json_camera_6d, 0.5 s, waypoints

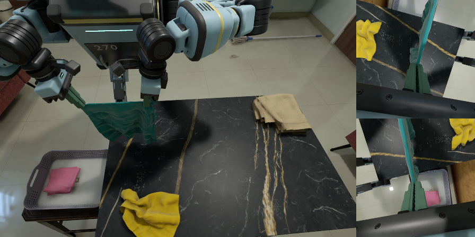R -298 -47 565, 21 55 81, 7 81 -58, 2. L -97 -52 575, -23 58 78, -8 -81 58, 2. Base. Camera 1471, 1 -58 -81
{"right": {"position": [-0.298, -0.047, 0.565], "rotation": [0.974, -0.180, -0.135, 0.070, 0.813, -0.577], "gripper": 0.002}, "left": {"position": [-0.097, -0.052, 0.575], "rotation": [-0.970, -0.066, -0.234, -0.084, -0.811, 0.579], "gripper": 0.002}, "base": [0.000, 0.000, 0.000]}

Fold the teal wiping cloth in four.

{"right": {"position": [-0.295, -0.046, 0.565], "rotation": [0.976, -0.176, -0.131, 0.069, 0.813, -0.578], "gripper": 0.001}, "left": {"position": [-0.098, -0.051, 0.576], "rotation": [-0.970, -0.076, -0.231, -0.076, -0.807, 0.586], "gripper": 0.000}, "base": [0.000, 0.000, 0.000]}
